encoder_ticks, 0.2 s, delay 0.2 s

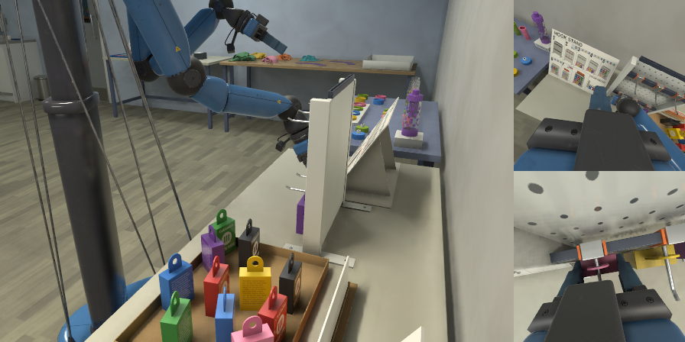R joints -21 16 60 -27 -60 62, 582 -116 852, 43 -26 -87, -51 -86 0, 61. L joints -17 -9 141 0 -75 5, 490 88 1198, 80 -25 -54, -25 -97 7, 0. Torso joints 833. Base. Camera 258 -1136 1301, 12 92 -38, 99 -13 0
1807,2234,2726,1738,1370,2759,61,1849,1949,3652,2043,1194,2107,0,833,0,0,2048

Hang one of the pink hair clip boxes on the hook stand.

1807,2234,2725,1738,1372,2760,71,1849,1949,3652,2044,1194,2106,0,833,0,0,2048
